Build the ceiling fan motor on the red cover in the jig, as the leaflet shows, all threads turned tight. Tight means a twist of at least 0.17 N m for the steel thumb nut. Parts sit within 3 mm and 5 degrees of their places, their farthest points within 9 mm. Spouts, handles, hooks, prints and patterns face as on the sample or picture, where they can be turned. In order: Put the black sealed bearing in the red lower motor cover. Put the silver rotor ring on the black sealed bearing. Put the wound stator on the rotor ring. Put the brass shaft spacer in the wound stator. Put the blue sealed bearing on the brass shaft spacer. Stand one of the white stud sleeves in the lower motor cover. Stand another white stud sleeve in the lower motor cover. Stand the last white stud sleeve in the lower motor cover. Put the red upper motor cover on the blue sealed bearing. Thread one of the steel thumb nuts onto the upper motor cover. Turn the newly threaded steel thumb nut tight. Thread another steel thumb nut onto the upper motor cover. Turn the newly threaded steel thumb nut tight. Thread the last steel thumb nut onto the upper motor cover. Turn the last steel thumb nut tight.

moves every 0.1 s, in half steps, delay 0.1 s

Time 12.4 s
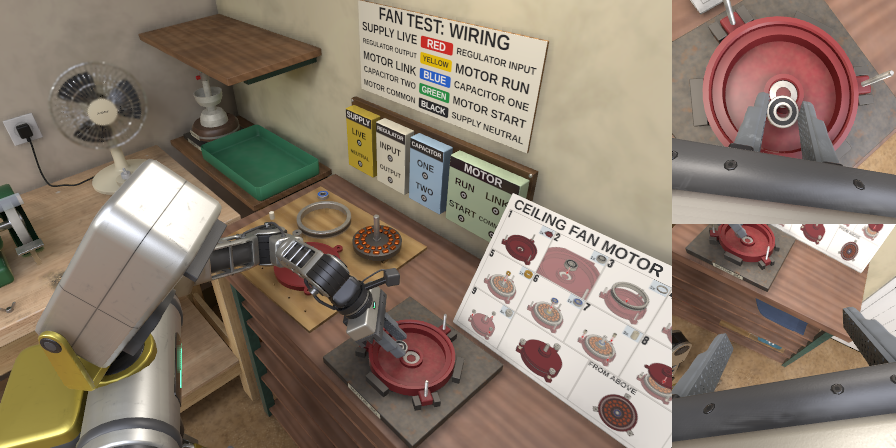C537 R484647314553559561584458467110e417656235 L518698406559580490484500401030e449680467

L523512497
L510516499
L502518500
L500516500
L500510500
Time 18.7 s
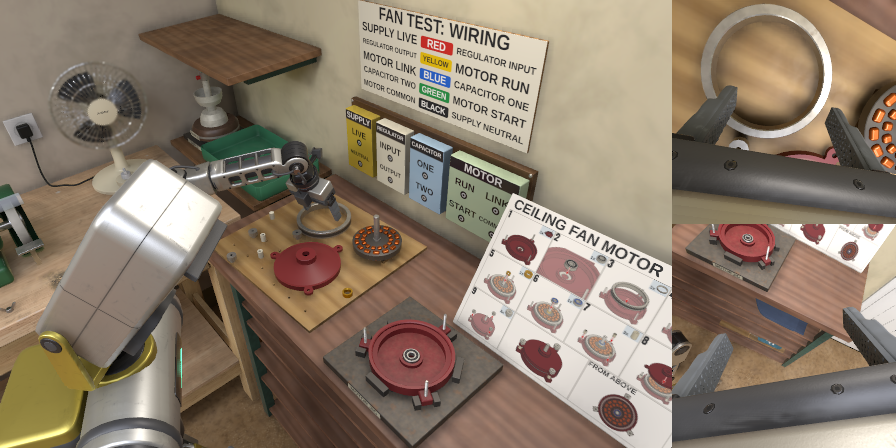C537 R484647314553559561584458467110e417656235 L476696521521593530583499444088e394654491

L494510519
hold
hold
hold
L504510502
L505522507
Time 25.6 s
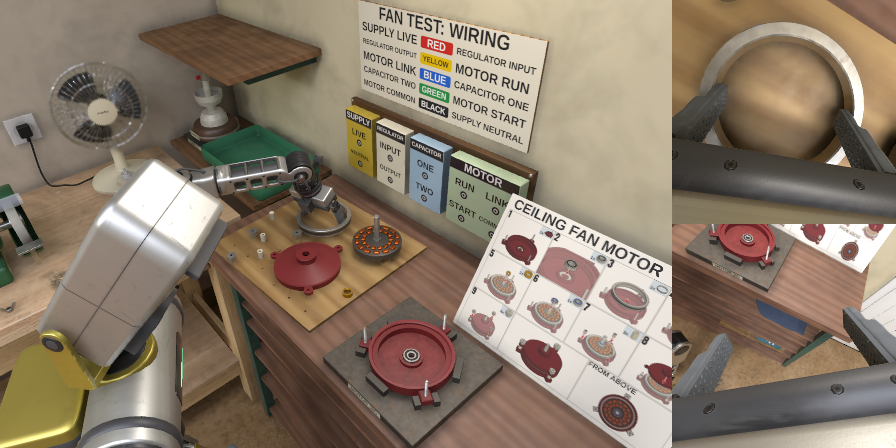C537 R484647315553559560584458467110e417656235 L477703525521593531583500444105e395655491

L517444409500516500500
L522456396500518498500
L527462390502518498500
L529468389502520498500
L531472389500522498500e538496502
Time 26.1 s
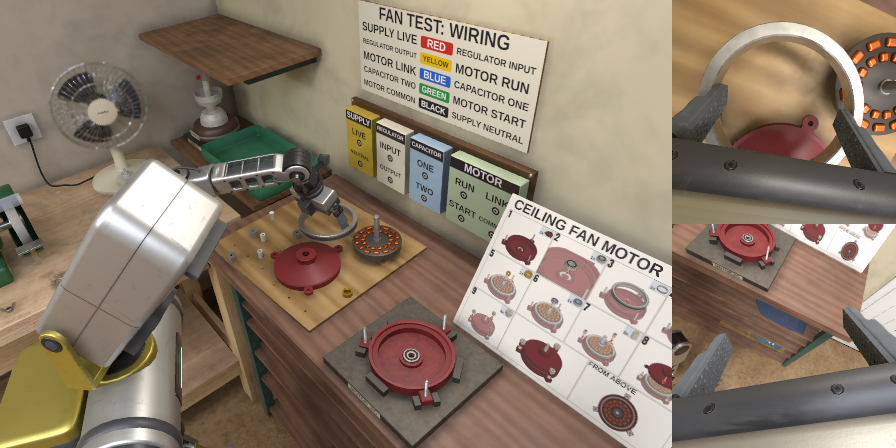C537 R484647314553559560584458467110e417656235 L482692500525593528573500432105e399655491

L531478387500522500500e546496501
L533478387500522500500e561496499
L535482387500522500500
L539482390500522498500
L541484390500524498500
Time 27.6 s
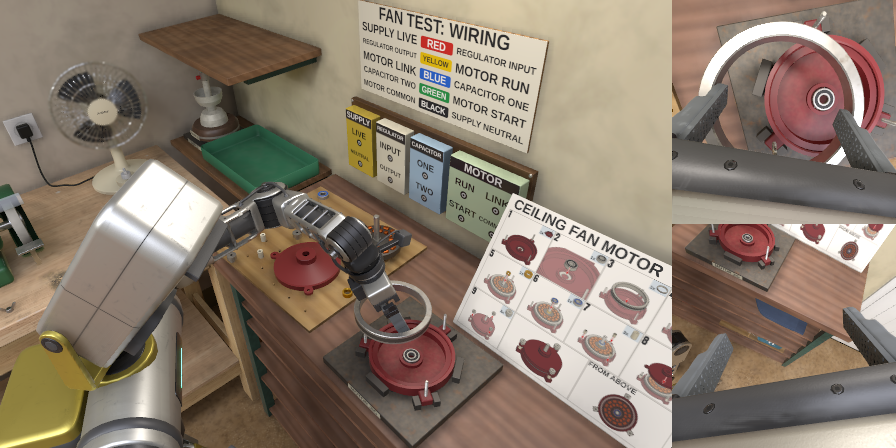C537 R484648314553559560584458467110e417656235 L517686415536593509524501403105e458654465

L527504455500508498500
L515504478
hold
L500494498
L498492500
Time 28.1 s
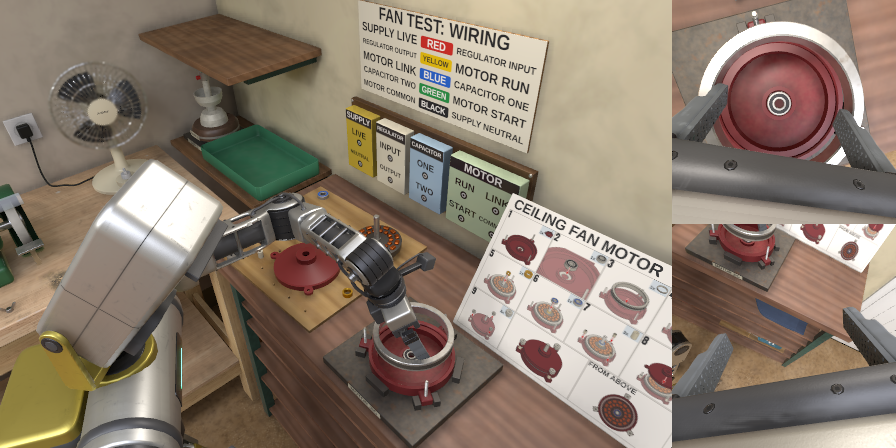C537 R484647314553559561584458467110e417656235 L522688406537593507519500402105e462654459

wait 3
L498506500
L496518502500502500500
L496530502
L498530500
L498528498498500498500
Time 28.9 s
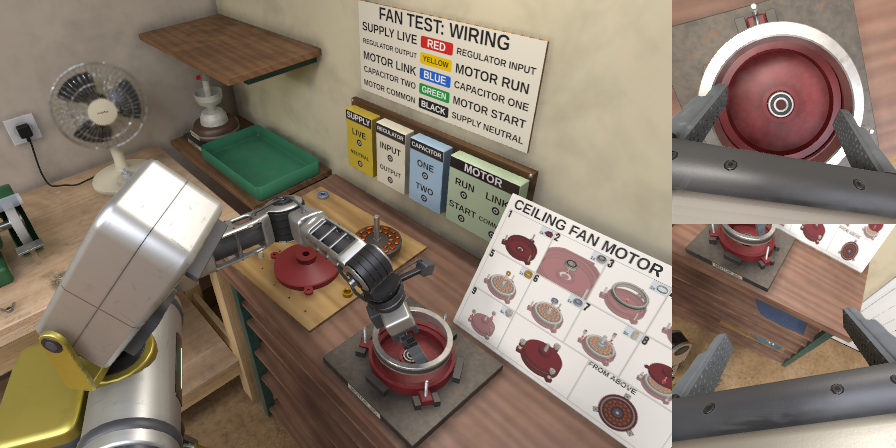C537 R484647314553559561584458467110e417656235 L522694406536593507518500402105e462658460

L498520500500502498500
L496512500500514500500
L498506500500526500500
L498506500500532500500
L500512500500536500500
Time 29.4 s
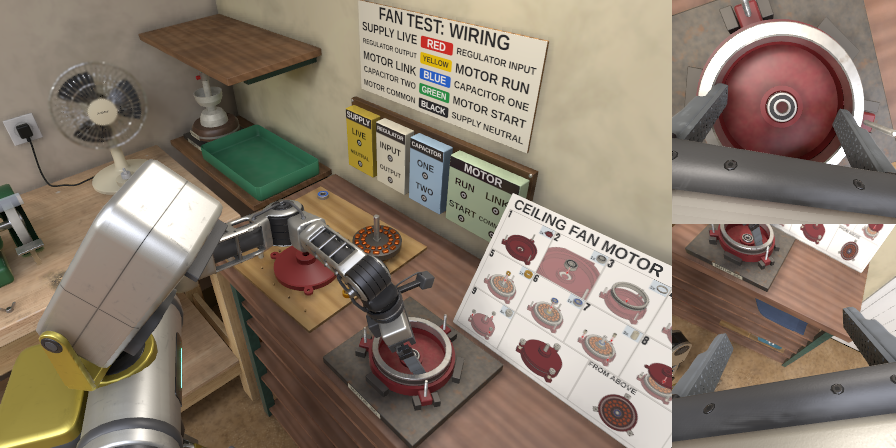C537 R484647314553559561584458467110e417656235 L522699406537593502507500400105e460660463

L500518498500540502500
L500524500500542502500
L498528498502540504500
L498532498499538506500
L498532498499534506500
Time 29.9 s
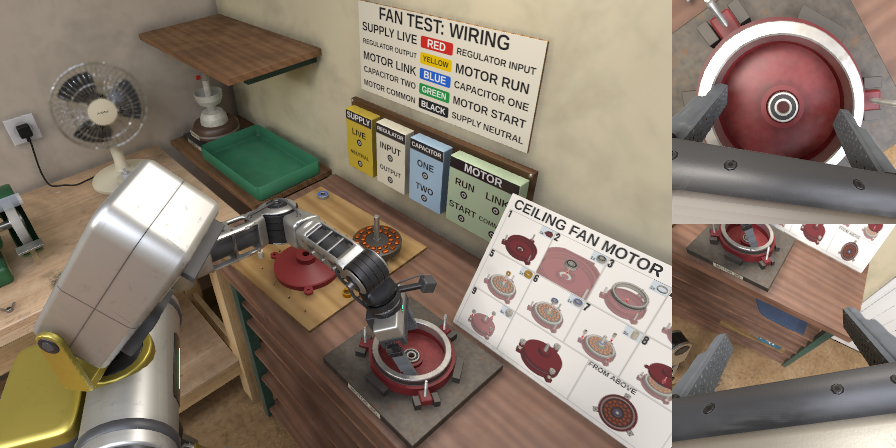C537 R483647314553559561584458467110e417656235 L522700406537593494483500401106e457661465

hold
hold
hold
L500520500500514504500
L500508500500508502500
L500500500500504500500
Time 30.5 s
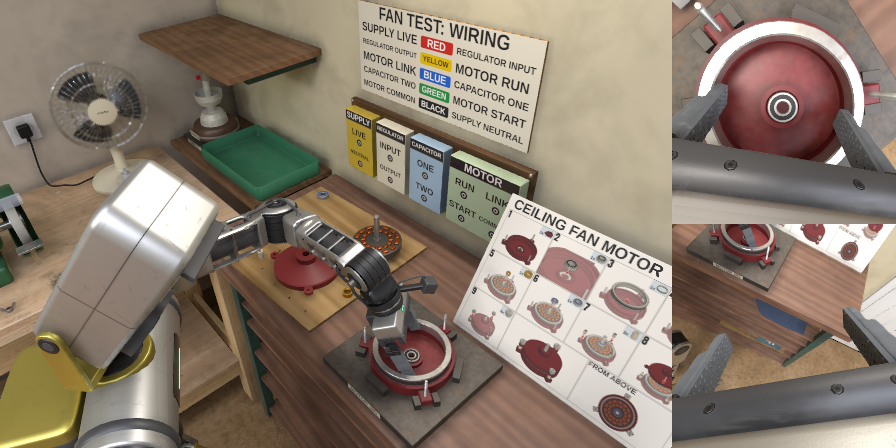C537 R484647314553559561584458467110e417656235 L522700405537593492479500402105e457661465

L500496500498500500500
L500494500
L500494500
hold
L500494500498502500490
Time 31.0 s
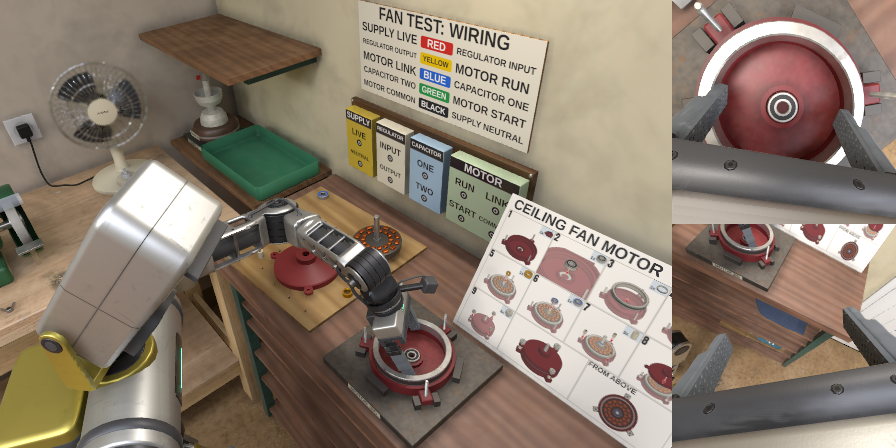C537 R484647314553559561584458467110e417656235 L522700406537593492479500402105e457661465

L500494500498502500490
L498498500500500500496
L498504500
L494496499
L490482503
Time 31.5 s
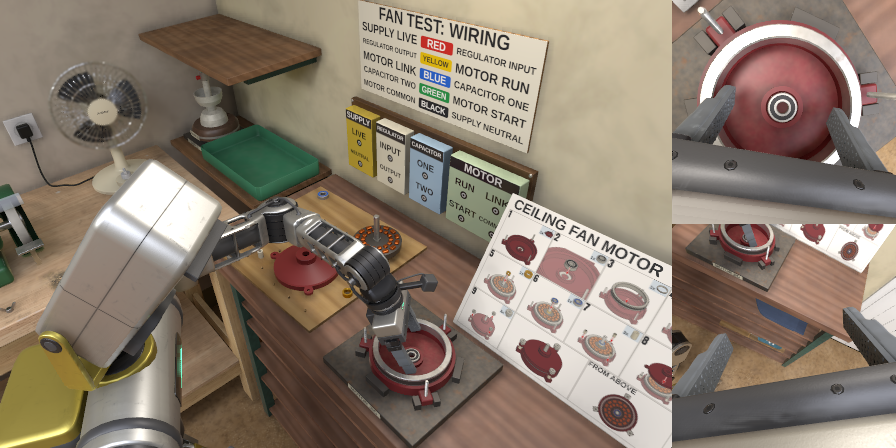C537 R484647314553559561584458467110e417656235 L522699406537592492479500402092e457661466

L487474507
L488474515500498500500
L488476535500492500500
L485476559500486502500
L482476584500480502460e452484547
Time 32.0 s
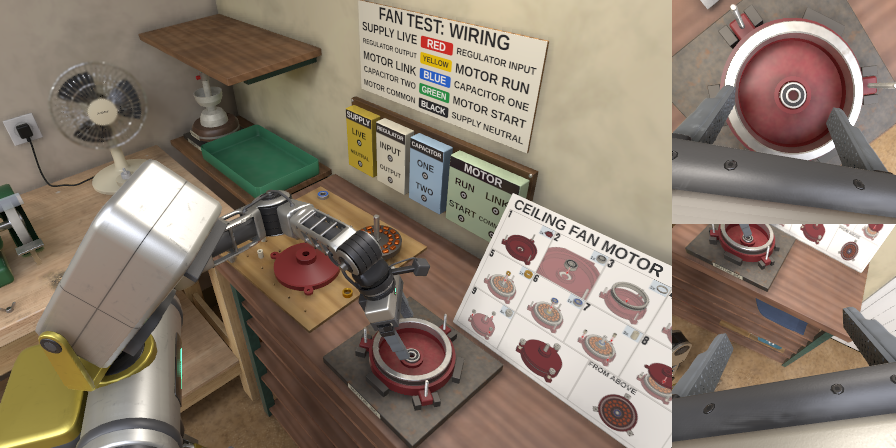C537 R484647314553559561584458467110e417656235 L518692413537593494484500401092e453658470

L480478600500476500460e444484548
L479478610500472500460
L479480612500468500477
L479482612500466500500
L481480613500466500500
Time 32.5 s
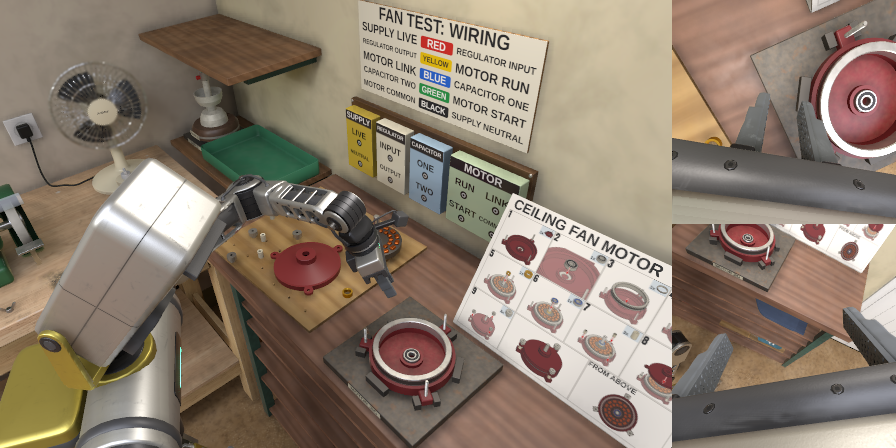C537 R484647314553559561584458467110e417656235 L513686442538592504511499401029e437655482

L481482615500466502500
L481484615500466500500
L481486615502468500500
L481486615502468500500
L483488609500472500500
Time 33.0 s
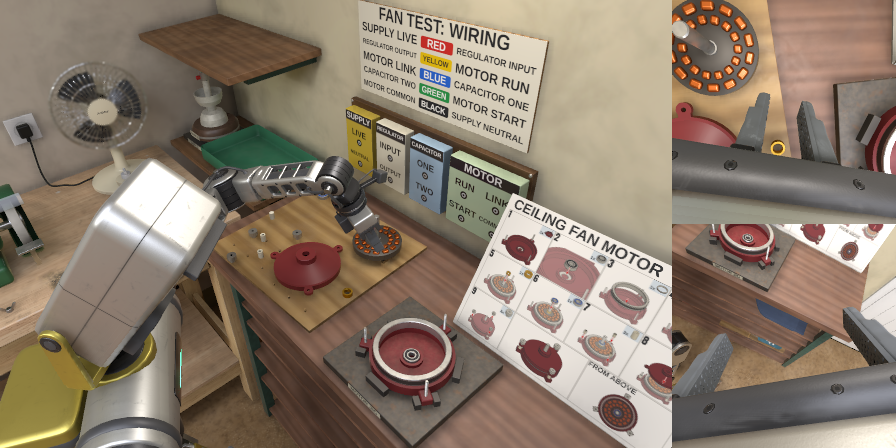C537 R484647314553559561584458467110e417656235 L508682473535593515541500409029e424653488

L486494599500476500500
L491500579500482500500
L495508556502488500500
L500508530502494500500
L501506512
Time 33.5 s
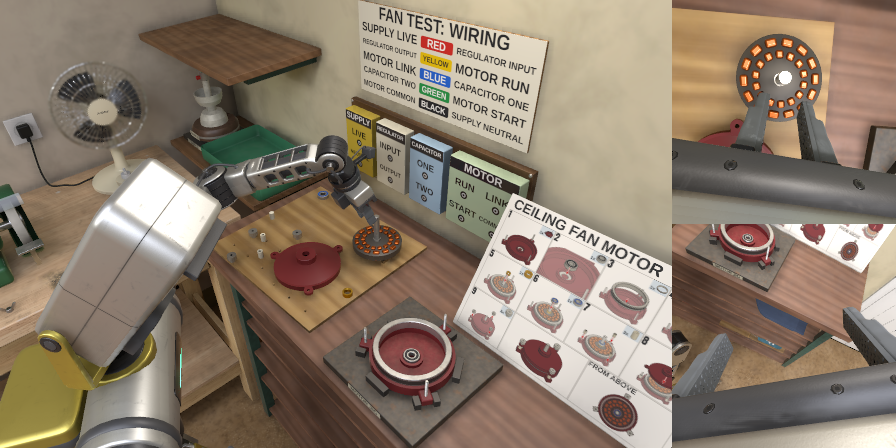C537 R484647314553559561584458467110e417656235 L505682491532593520554500416029e420654489

hold
hold
hold
L504510500
L508522503
L515540508
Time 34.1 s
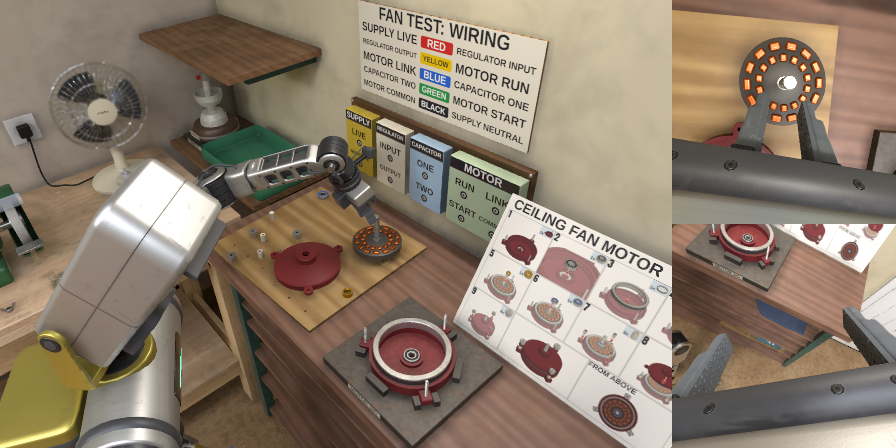C537 R484647314553559561584458467110e417656235 L506684492532593520554500416029e420654489

L521552510e506508499
L521552510
L517542508
L511534507
L507526505
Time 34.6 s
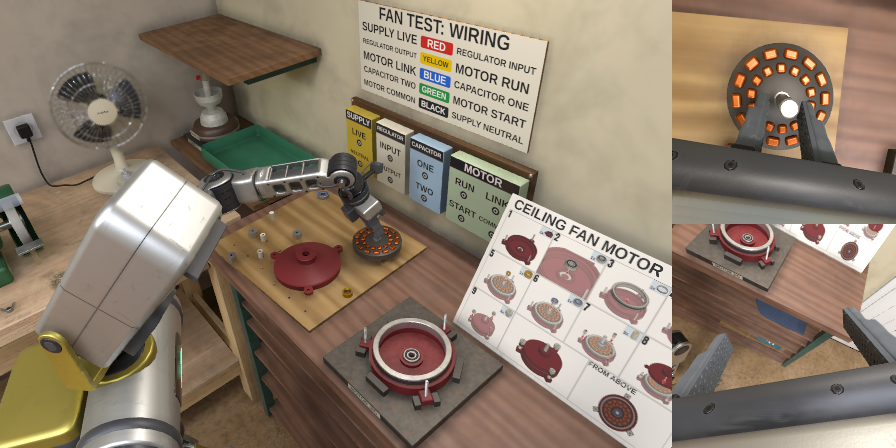C537 R484647314553559561584458467110e417656235 L511696494532593520554500416029e422657488

L504514502
hold
hold
L500500500500500500471
hold
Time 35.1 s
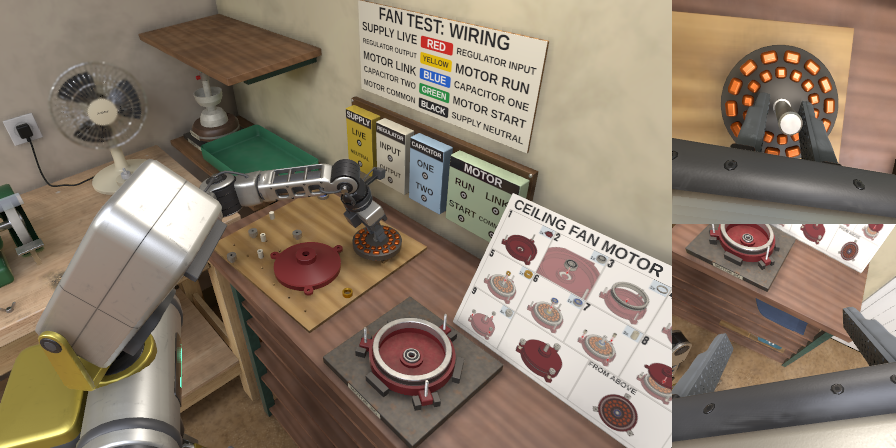C537 R484647314553559561584458467110e417656235 L511698495532593520554500416026e422657488

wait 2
L500498500
L500486500
L500474496
L504466484500502498500
L504470464500504500500
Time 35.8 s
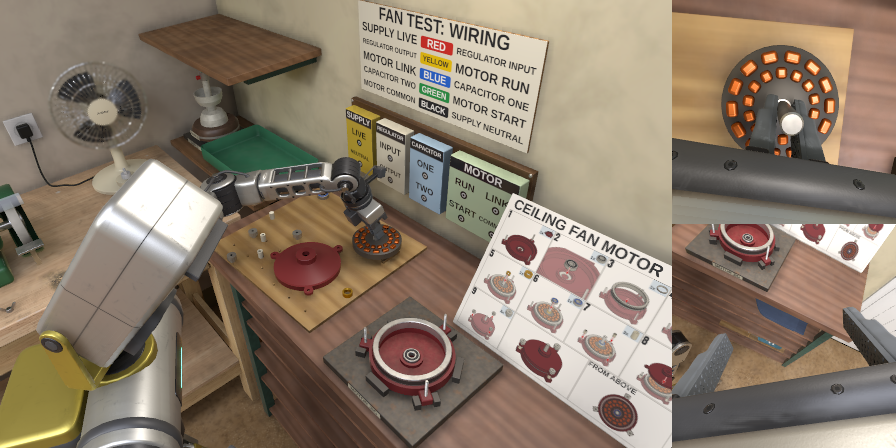C537 R484647314553559561584458467110e417656235 L511696494532593520554500416014e423657488

L507468436500510500500
L510468413500514498500
L512468397500518498500
L513474389500520500500
L513476387500522500500
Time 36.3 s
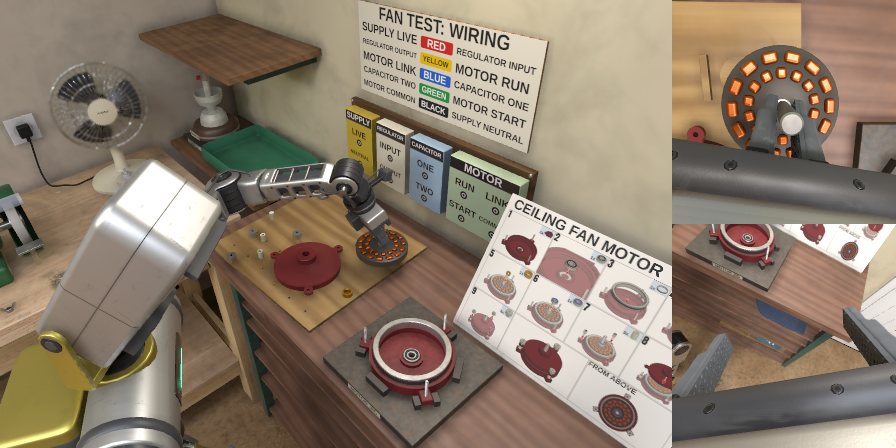C537 R484647314553559561584458467110e417656235 L514688474534593516543500410014e430655486

L513476387500524500500
L513476387500524500500e549488478
L511478387500524500500e550486472
L511480385500524498500e552490468
L513482385498522498500e555492462
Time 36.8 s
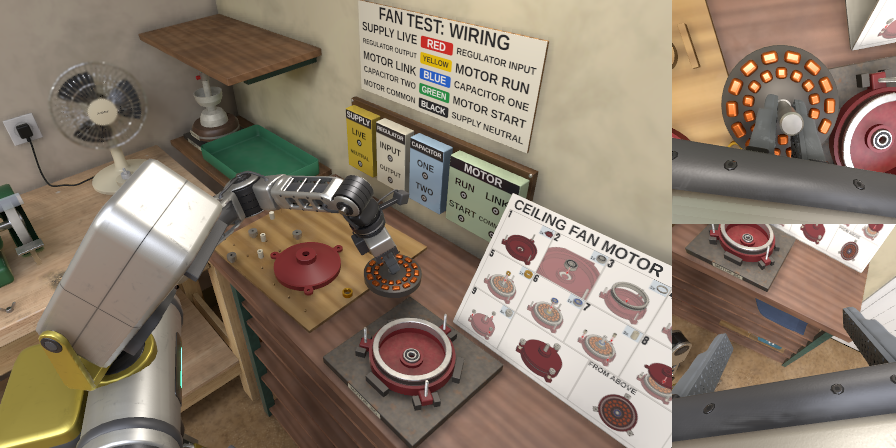C537 R484647314553559561584458467110e417656235 L517683443536593509523500403014e443653478

L513484385498522500500e558490454
L511486389500522500500e558488448
L510488396500518500500e555488446
L509492406500514500500e544490453
L508500432500510498500
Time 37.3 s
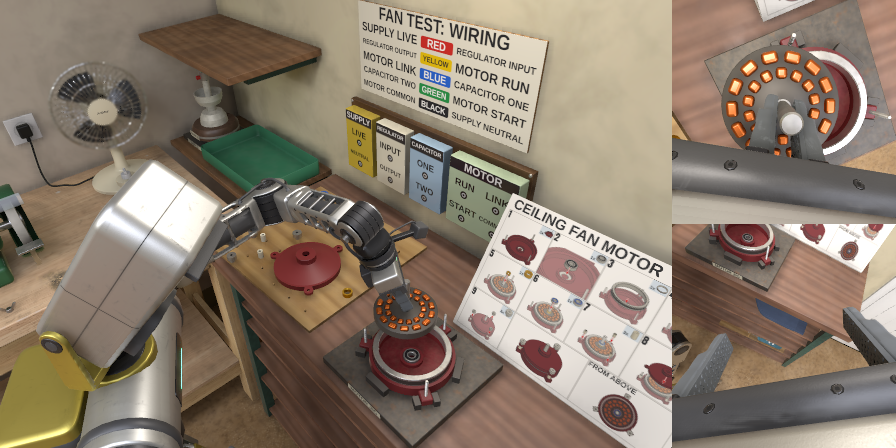C537 R484647314553559561584458467110e418656235 L521681414537593501504500400014e458650465

L505506458500508498500
L500504482
hold
hold
hold
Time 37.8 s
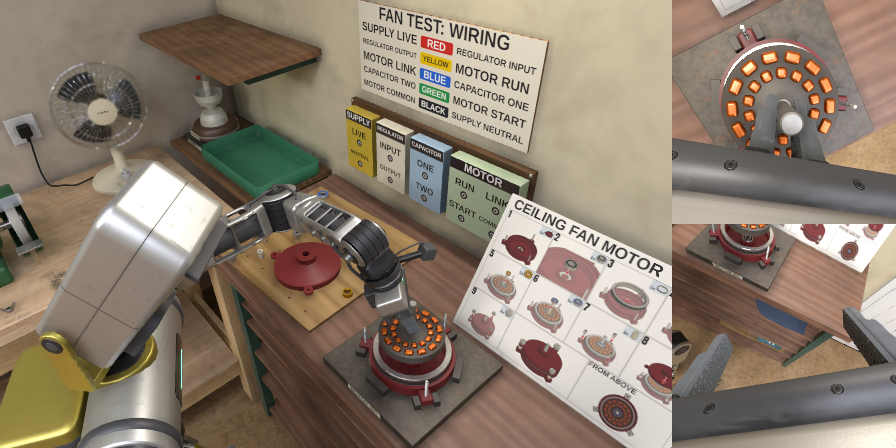C537 R484647314553559561584458467110e418656235 L522682406538593500500500400014e460651462

L500496500
L500498500
L500508500
L500518500498500500500
L500524500
L500526500
L498524500
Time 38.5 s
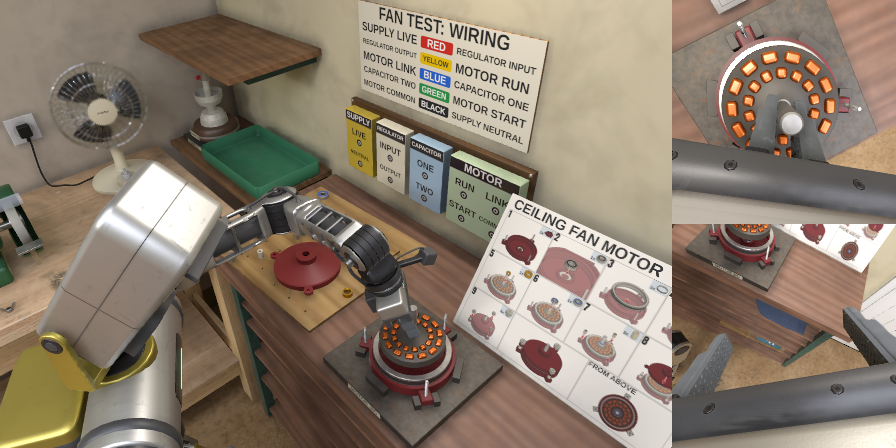C537 R484647314553559561584458467110e418656235 L522687406538593499500499400014e460654463

L498520500
L498518500
L498518500
L498518500500500502500
L498518498
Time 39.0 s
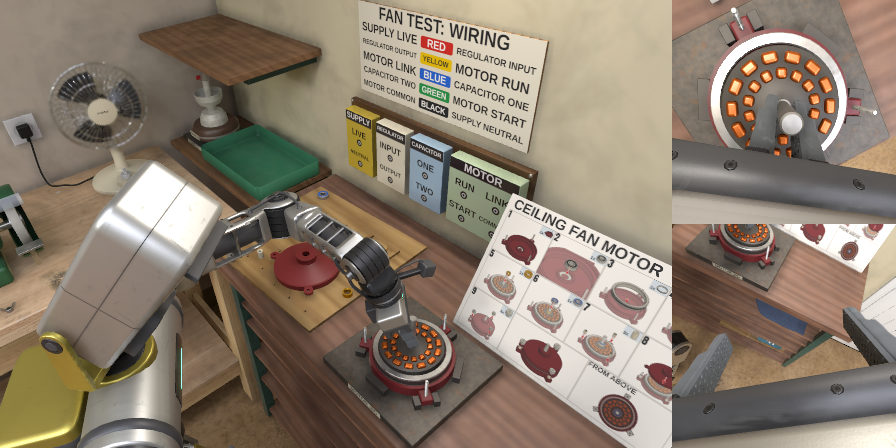C537 R484647314553559561584458467110e418656235 L522693406538593499500499400014e459657463

L498522498502500504500
L498524500
L496530500499500506500
L496538500
hold
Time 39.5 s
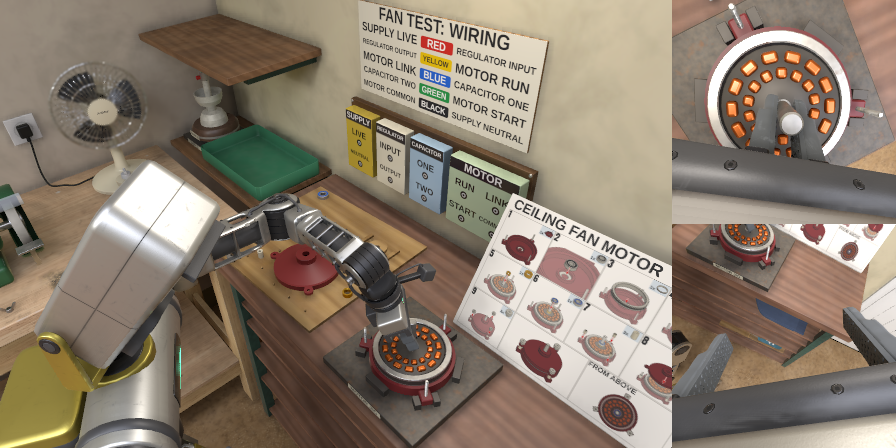C537 R484647314553559561584458467110e417656235 L522694406538592500500500400014e460657463

hold
L498540500
hold
hold
L496546500499500508500
L496552500499500510500
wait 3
L498534500499500506500
L498516500500500504500
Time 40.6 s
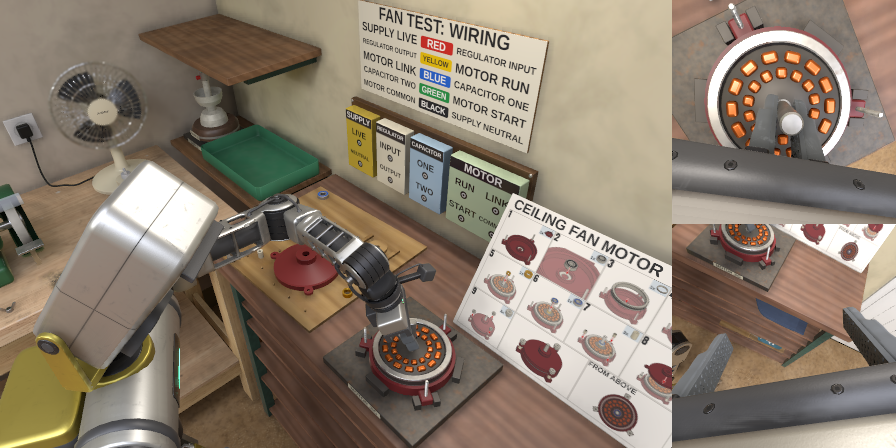C537 R483647314553559561584458467110e417656235 L522694406538592500500500400014e460657463

L498504500500500502500
L498498500
L498496500
L500498500500502500511
hold
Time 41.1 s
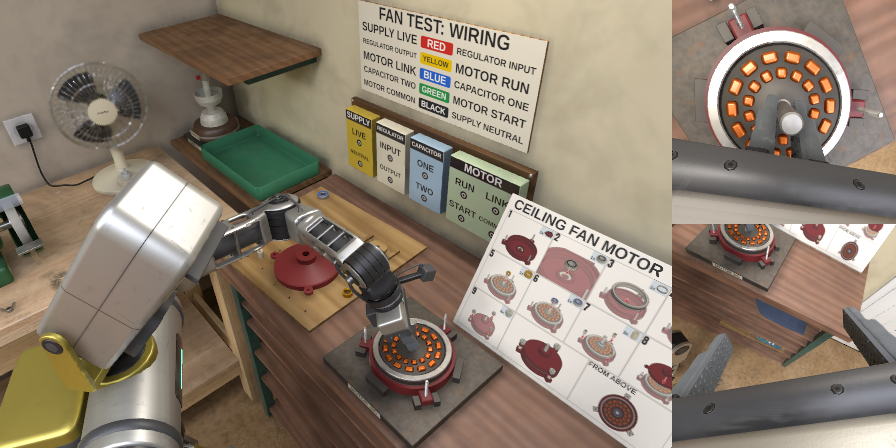C537 R484647314553559561584458467110e418656235 L522694406538593499499500400020e459657463

hold
hold
L498500500
L494490499
L490476499
L486464500
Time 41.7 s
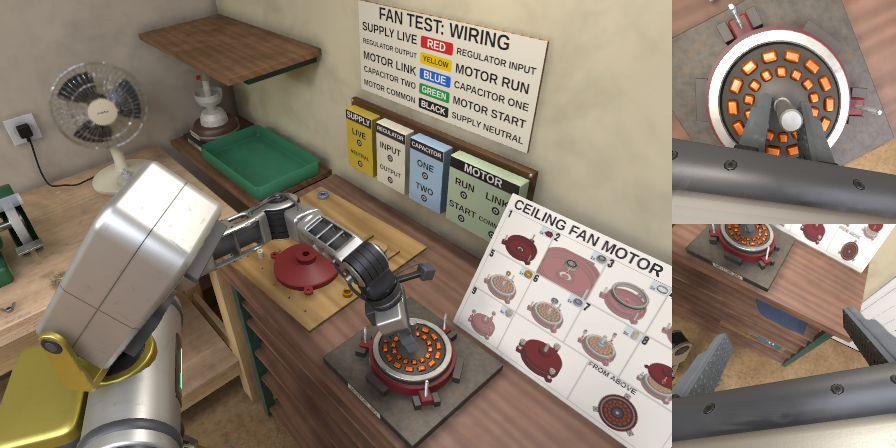C537 R484647314553559561584458467110e418656235 L521692405538593499499500400025e459656463

L481460504500498500500
L479470512
L477486525500496500500
L466498546500490500500
L456506565500486502509
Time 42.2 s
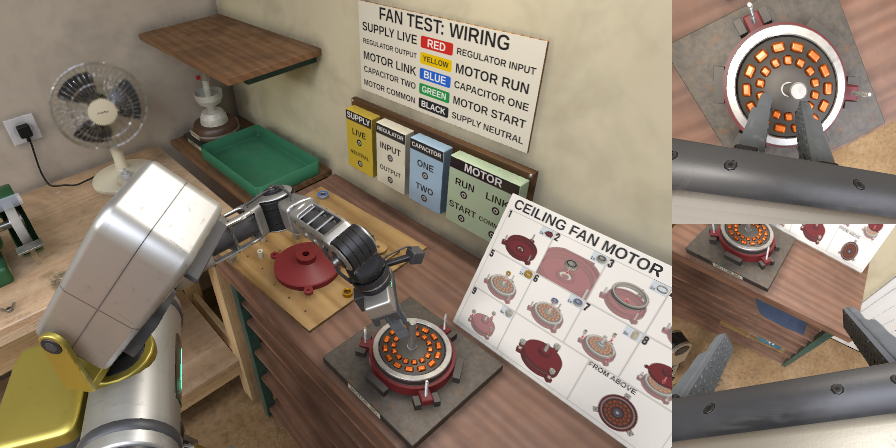C537 R484647314553559561584458467110e418656235 L516685409538592500502499400025e455653468

L449512579500484502500
L444516586500482500500
L443520590500480500500
L443522590500478500500
L445526588500478502500e408500544
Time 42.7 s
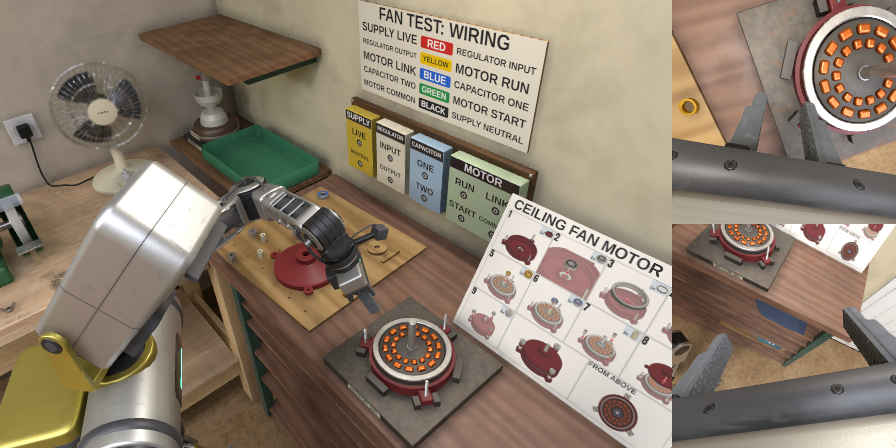C537 R484647314553559561584458467110e418656235 L501689431538592506518499402034e434656484

Re498498500 L448526587502480502500e407498537
L454528579502484500500
L462528568500486500500
L476524550500490500500
L489522529500494502500
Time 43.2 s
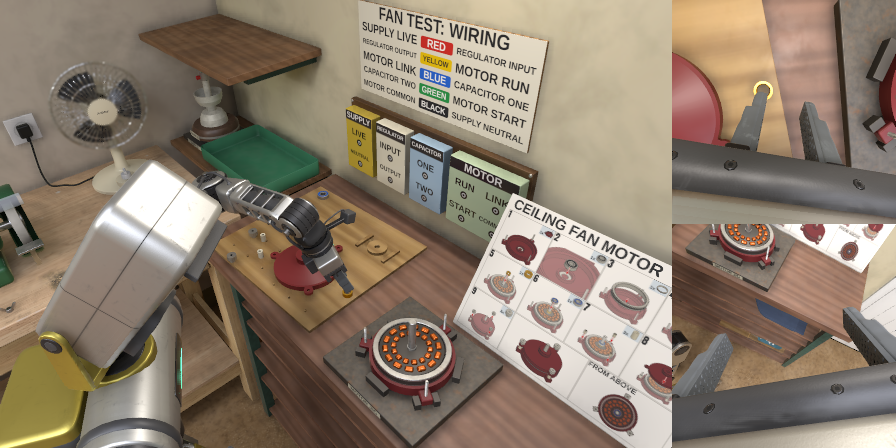C537 R484647314553559561584458467110e417656235 L489696452536593512534499406034e413657490

L497514512
hold
L500500502
hold
L502502500
L506512499
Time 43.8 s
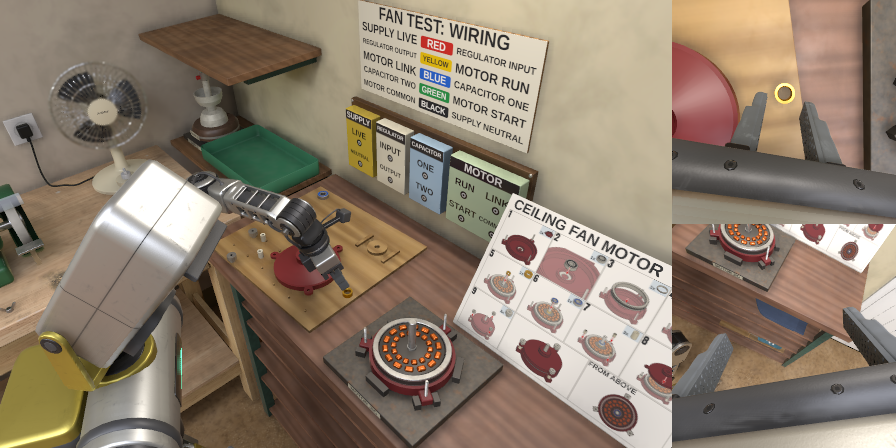C537 R484647314553559561584458467110e417656235 L488698455535593513535500406034e412657491

L508522501
L512534503
L514538504
L514534504
L510524503
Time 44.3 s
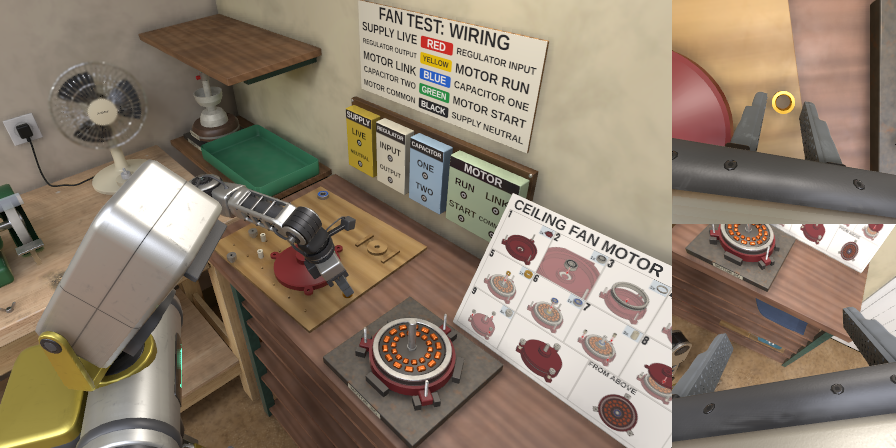C537 R484647314553559561584458467110e417656235 L491705455535593513535500406034e413660490

L504514500
hold
L500500500
hold
L500498500500500498484
hold
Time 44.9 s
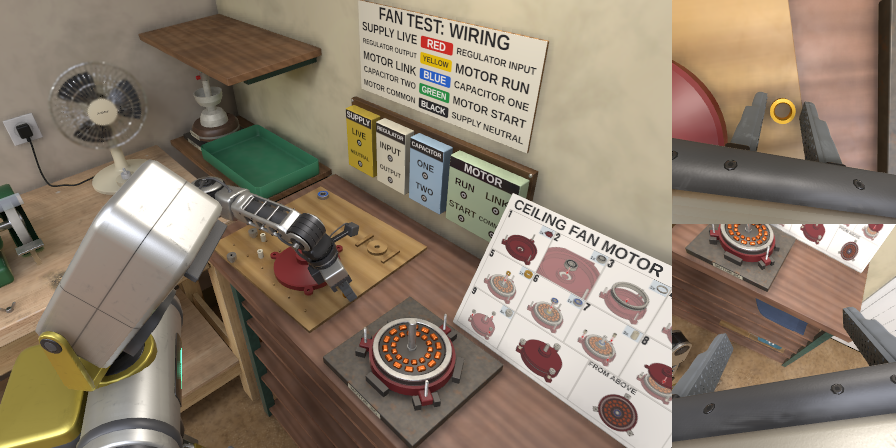C537 R484647314553559561584458467110e417656235 L492708456535593513535500406034e414660490

L500500500
hold
L500498500
L500486500500500500494
L502472496500502500500
L510454481500504500500
